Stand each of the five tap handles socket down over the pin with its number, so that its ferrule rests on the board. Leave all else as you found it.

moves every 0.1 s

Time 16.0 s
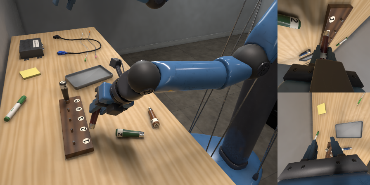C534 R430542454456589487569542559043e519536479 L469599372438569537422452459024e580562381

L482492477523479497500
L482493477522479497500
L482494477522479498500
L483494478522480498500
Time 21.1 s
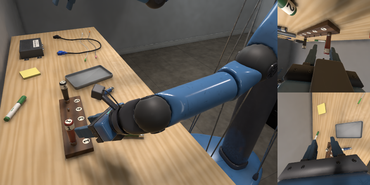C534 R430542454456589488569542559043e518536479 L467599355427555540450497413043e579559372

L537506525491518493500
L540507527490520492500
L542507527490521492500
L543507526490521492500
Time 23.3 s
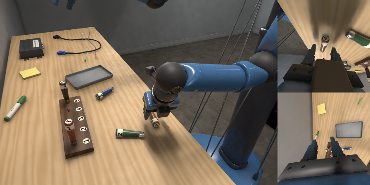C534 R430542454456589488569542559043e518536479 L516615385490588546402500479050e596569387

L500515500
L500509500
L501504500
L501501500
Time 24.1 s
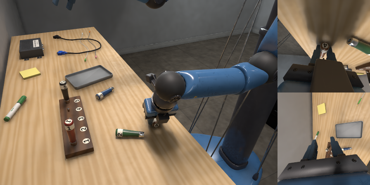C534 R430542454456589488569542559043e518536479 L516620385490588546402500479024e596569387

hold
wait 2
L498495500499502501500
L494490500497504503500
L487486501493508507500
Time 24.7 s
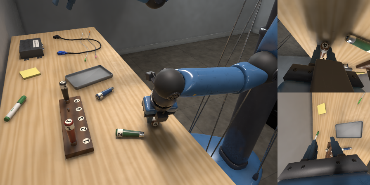C534 R430542454456589488569542559043e518536479 L515618384490589544402497482024e595569387

L479484502490512510500
L472482501487516513500
L468482501485519516500
L466483502484520517500
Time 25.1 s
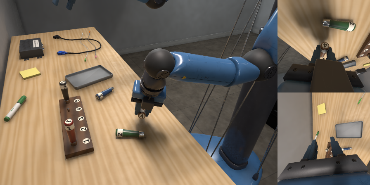C534 R430542454456589488569542559043e518536479 L503610385481593530403477508024e591568389

L466484503484520516500
L466484503484520516500
L465484502484520517500
L466485502485520517500
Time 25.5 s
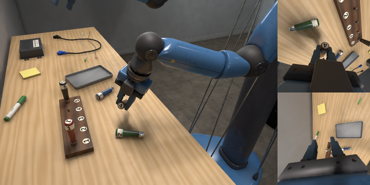C534 R430542454456589488569542559043e518536479 L488603386464592515419462544024e586566391

L465485503485520517500
L466485504484519517500
L466485504484519517500
L466485504484520517500
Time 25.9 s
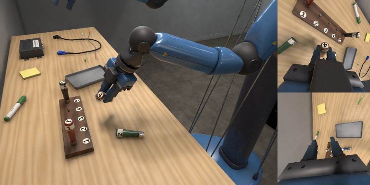C534 R430542454456589488569542559043e518536479 L472597387445583507447459575024e582564392

L466485504484520517500
L467486505485520516500
L467487505485519516500
L468488505485519516500
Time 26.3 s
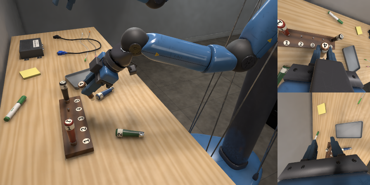C534 R430542454456589488569542559043e518536479 L457591389429570508483472594024e577562393

L469488505486518516500
L473490504487516514500
L476492504489515512500
L481494503491512510500
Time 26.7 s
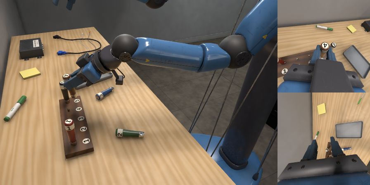C534 R430542454456589488569542559043e518536479 L444587392418556515512491599024e572558392

L487497502493508508500
L492500501496505505500
L496501501498503502500
hold
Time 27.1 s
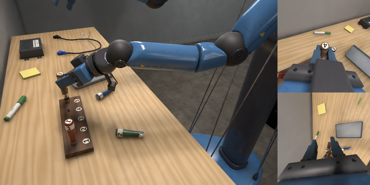C534 R430542454456589488569542559043e518536479 L440586392416550518521500598024e569556391

hold
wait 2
R500500500 L500500500
R500505500e500505500 L500505500e500505500
R501513500e500513500 L500513500e500514500
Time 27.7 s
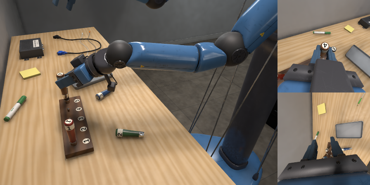C534 R430543454456589487569542559043e518537479 L440587392416550519522500598024e569557391

R501520500e500519500 L500519500e500520500
R500520500e499520500 L500520500e500521500
R499516500e499517500 L500516500e500518500
R500508500e499509500 L501509500e500511500
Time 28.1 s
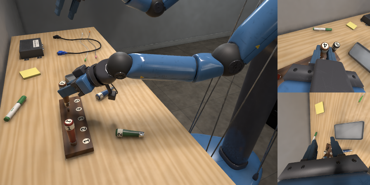C534 R430552454456589488569542559043e518545479 L440596392416551519522500598024e569566391

hold
hold
hold
hold
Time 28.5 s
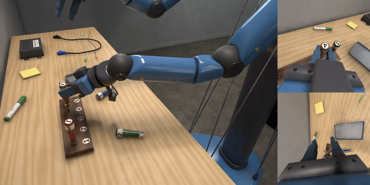C534 R430552454456589487569542559043e518546479 L440596392416550519522500598024e569566391

hold
L499501500
L500502499
L500503499
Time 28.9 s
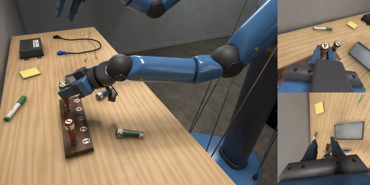C534 R430552454456589488569542559043e518546479 L440597392416550519522500598024e569566391

L501504500
L500504500
L500504500
L500502500
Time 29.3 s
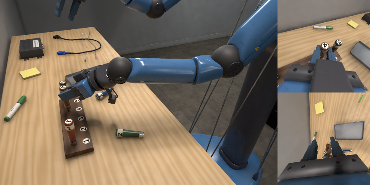C534 R430552454456589488569542559043e518546479 L440599392416550519522500598024e568566391

L501502500
L501502500
L500502500
L500502500
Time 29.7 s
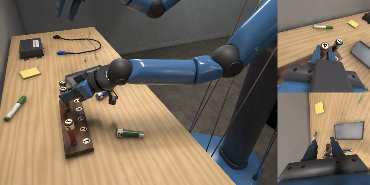C534 R430552454456589488569542559043e518546479 L440600392416550519521500598024e568566391

hold
L501502501
L501503501
L500503500
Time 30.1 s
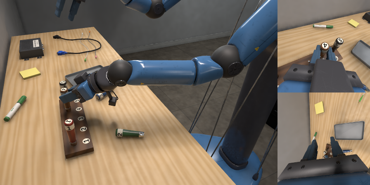C534 R430552454456589488569542559043e518546479 L440601392416550519522500598024e569566391

L500503500
hold
hold
L501501500500500500519
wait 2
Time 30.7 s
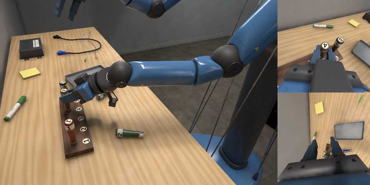C534 R430552454456589487569542559043e518546479 L440602392415550519521500598024e568566391

hold
hold
hold
hold
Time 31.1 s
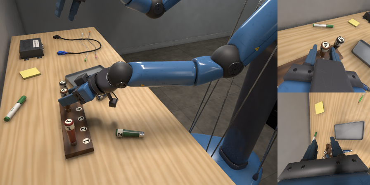C534 R430552454456589488569542559043e518546479 L440602392416550519522500598043e569566391

hold
L500499500
hold
hold
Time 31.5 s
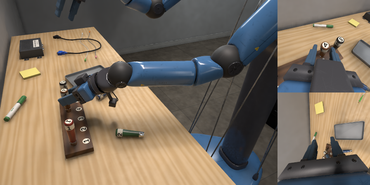C534 R430552454456589488569542559043e518546479 L440602392416550519522500598043e568566391

L504496499
L509493498
L513492497
L516492497
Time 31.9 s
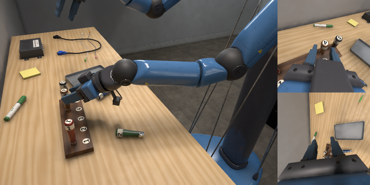C534 R430552454456589487569542559043e518546479 L444599391416550519522500598043e572569391

L517494495500500497500
L517498493499500492503
L520503490498499485500
L523506487497498479504
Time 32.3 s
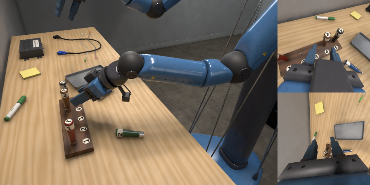C534 R430552454456589487569542559043e518546479 L453600388425564517520498598047e576571390

L528508485496497474500
L532509483495497471500
L534509482495497469500
L535508482495497468500
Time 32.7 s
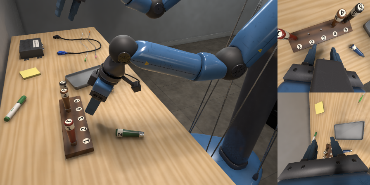C534 R430552454456589488569542559043e518546479 L467604380459591509515497599047e570567388

L536508481495497467503
L537508481495497467500
L537507482496497467500
L536506483496497469500
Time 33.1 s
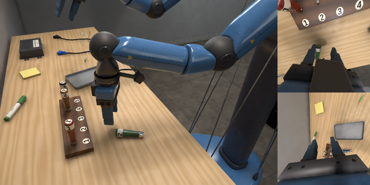C534 R430552454456589488569542559043e518546479 L483607372505600502509498600050e559558386

L531505485496498474500
L524505489497499479500
L515504493498499486500
L508503497499499492500
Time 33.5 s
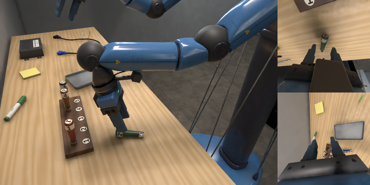C534 R430552454456589488569542559043e518546479 L492609368532595499506499600050e552550384

L504502499499500497500
hold
hold
hold
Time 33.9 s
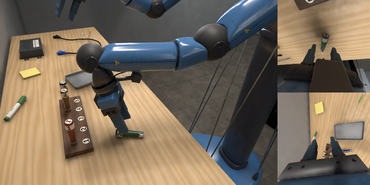C534 R430552454456589488569542559043e518546479 L492610368534594498506500600050e551549384

L500507500
L500514500
L500518500
L500519500500500500487
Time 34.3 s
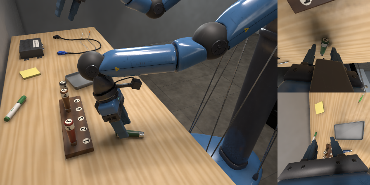C534 R430552454456589488569542559043e518546479 L492616368534594498506500600050e550548384

L500515500
L500509500
L500504500
hold
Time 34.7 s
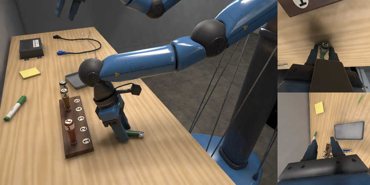C534 R430552454456589488569542559043e518546479 L492620368534594498506500600037e549546383

hold
L500500501500500500463
hold
hold
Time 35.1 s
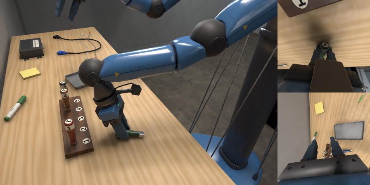C534 R430552454456589488569542559043e518546479 L492620368534594498506500600024e549546383

hold
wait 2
L499495500500499501500
L497490500499498503500
L492483500497496508500
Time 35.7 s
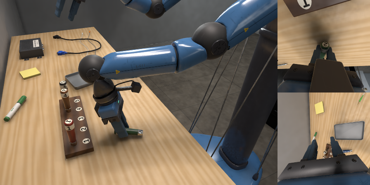C534 R430552454456589488569542559043e518546479 L491617368530595498504501600024e550548384

L486477500494493513500
L480471500491490518500
L475467500489488523500
L472465500488486525500
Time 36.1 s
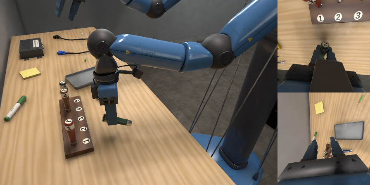C534 R430552454456589488569542559043e518546479 L481604368501599486485514598024e558557387

L471465500488485526500
L471466499488485527500
L471466498488486528500
L472466498487486527500
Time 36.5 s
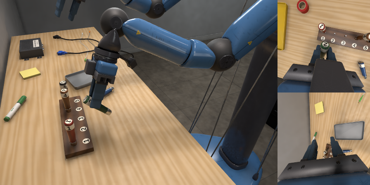C534 R430552454456589488569542559043e518546479 L468589367468588465457520588024e562562392

L472466499487485527500
L473466499487485527500
L474467498487486527500
L477470498488487525500
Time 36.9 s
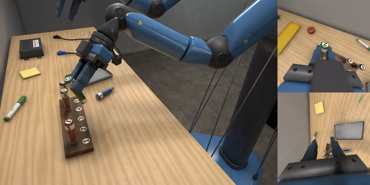C534 R430552454456589488569542559043e518546479 L457574366448561440432512572024e563563398

L480474499490488523500
L484481500492491518500
L488487500494493513500
L493493500496495509500
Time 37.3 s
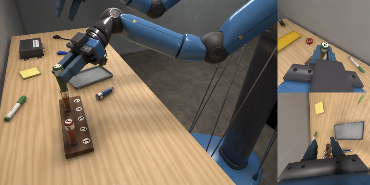C534 R430552454456589488569542559043e518546479 L450566366445540427421501561024e561560402

L497498499497498505500
L499500500
hold
L501500500500499500500
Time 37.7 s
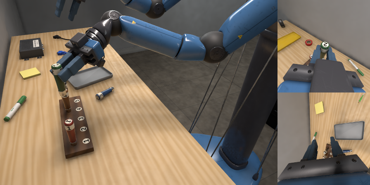C534 R430552454456589488569542559043e518546479 L449566366444537426420500560024e560560403

hold
L500500500500500500500
hold
R500504500e500504500 L500503500e500504500
R501510500e500510500 L501510500e500511500
